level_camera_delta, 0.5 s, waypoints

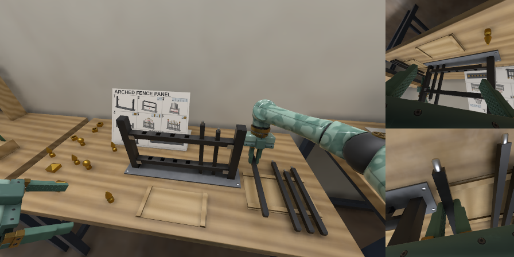R 253 476 437, -3 97 -25, 99 0 -14, 15. L -300 348 182, 56 70 44, -62 0 79, 110. Base. Head -14 36. Camera 563, 0 58 81, 100 0 0

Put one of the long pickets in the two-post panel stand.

R496332408533500495485 L500500500 B500500500
